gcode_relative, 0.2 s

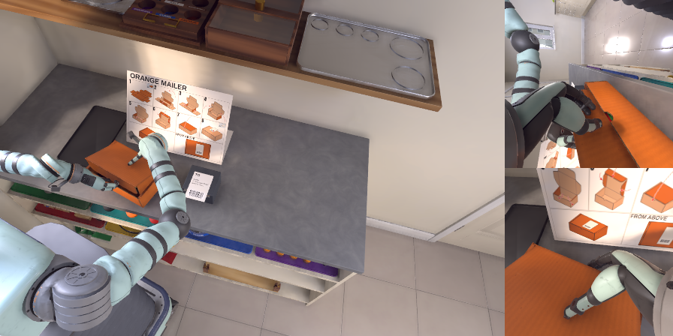R 500 66 947, -45 56 -70, 83 -2 -55, 81, tips 13 -8 104, 18 85 106, 4 88 105. L 368 83 960, 62 -2 -79, 3 100 0, 17, tips 13 -24 104, 18 -54 105, 4 -53 105. Base. Camera 62 -539 1967, 51 17 -84, 45 -89 9

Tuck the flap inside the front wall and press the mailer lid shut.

T1 G91 G1 X-2.4 Y0.9 Z-2.6 A-1.2 B-4.2 C0.9 S77.9
T1 M100 (middle) -1.1 -1.1 0.3
T2 G91 G1 X-3.0 Y-0.5 Z-4.1 A0.0 B0.0 C0.0 S19.9
